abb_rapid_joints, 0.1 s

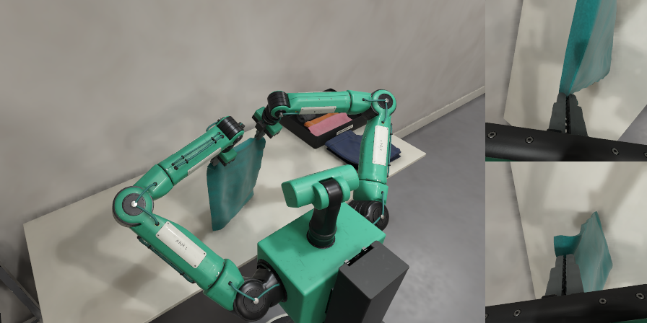R joints 140 40 -107 108 -72 79 -34, 553 -153 1233, 45 8 -89, -88 -14 -46, 3. L joints 130 27 -91 106 101 -95 -3, 523 71 1236, 46 7 -89, -87 -15 -46, 3. Torso joints 575. Base. Camera -321 503 2039, 63 -42 -65, -57 -82 -3
T_ROB_R: MoveAbsJ [139.8,39.9,-106.7,108.0,-72.1,79.2,-33.8], vmax, fine, tool0;
T_ROB_R: g_MoveTo 2.6;
T_ROB_L: MoveAbsJ [130.3,27.3,-91.3,106.3,101.4,-95.3,-2.5], vmax, fine, tool0;
T_ROB_L: g_MoveTo 2.8;
Set_torso [575.0];
Set_base [0.0,0.0,0.0];

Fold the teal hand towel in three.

T_ROB_R: MoveAbsJ [142.6,40.4,-106.0,111.3,-71.6,81.0,-28.2], vmax, fine, tool0;
T_ROB_R: g_MoveTo 0.0;
T_ROB_L: MoveAbsJ [131.3,28.7,-89.5,108.7,102.1,-95.4,-3.9], vmax, fine, tool0;
T_ROB_L: g_MoveTo 0.0;
